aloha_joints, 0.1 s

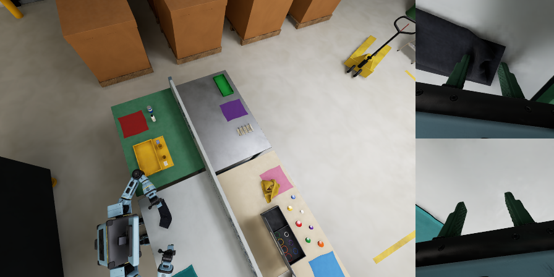R joints 146 46 -87 111 -71 100 -97, 470 -204 132, 0 1 -100, 27 96 1, 65. L joints 133 61 -91 133 -84 87 -91, 405 230 15, 2 -7 -100, -29 95 -8, 48. Torso joints 254. Base. Camera 789 84 1970, 13 35 -93, 97 -25 5
[2.324, 1.059, -1.590, 2.314, -1.468, 1.518, -1.587, 0.44, 2.540, 0.807, -1.520, 1.942, -1.242, 1.746, -1.695, 0.59, 0.254, 0.000, 0.000, 0.000]

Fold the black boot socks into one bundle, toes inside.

[2.311, 1.026, -1.591, 2.304, -1.483, 1.499, -1.565, 0.11, 2.539, 0.806, -1.520, 1.940, -1.243, 1.746, -1.697, 0.59, 0.253, 0.000, 0.000, 0.000]
